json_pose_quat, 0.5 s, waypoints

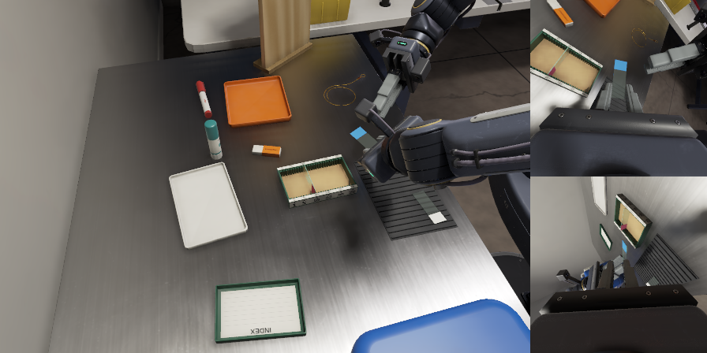R 418 -221 135, 59 64 -48, -43 -25 -87, 16. L 439 -153 101, -1 -73 -68, -81 -40 44, 24. Camera 675 341 627, -4 -65 -76, -99 11 -4
{"right": {"position": [0.418, -0.221, 0.135], "rotation": [0.485, -0.777, 0.373, -0.149], "gripper": 0.016}, "left": {"position": [0.439, -0.153, 0.101], "rotation": [0.356, 0.817, -0.417, 0.175], "gripper": 0.024}}

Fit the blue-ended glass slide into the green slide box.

{"right": {"position": [0.427, -0.212, 0.121], "rotation": [0.485, -0.777, 0.374, -0.150]}, "left": {"position": [0.443, -0.155, 0.105], "rotation": [0.369, 0.832, -0.380, 0.166], "gripper": 0.021}}
